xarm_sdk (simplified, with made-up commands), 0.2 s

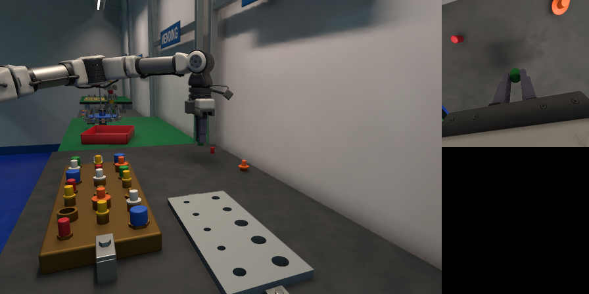R 811 -49 81, 1 -1 -100, -5 -100 1, 19. Base. Camera 473 -845 256, 44 87 -23, 89 -45 3
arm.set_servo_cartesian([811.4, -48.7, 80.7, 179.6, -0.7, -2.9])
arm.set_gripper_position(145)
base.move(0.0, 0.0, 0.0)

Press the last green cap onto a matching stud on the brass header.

arm.set_servo_cartesian([771.8, -78.8, 92.7, 179.4, -0.3, -2.9])
arm.set_gripper_position(1)
